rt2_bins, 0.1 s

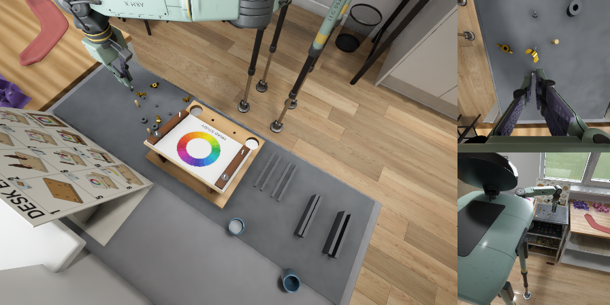R 780 -268 847, 1 1 -100, 100 2 1, 7. Base. Camera 990 241 1375, -34 -18 -92, -57 82 5

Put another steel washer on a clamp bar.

0 128 128 126 128 128 128 237 128 128 128
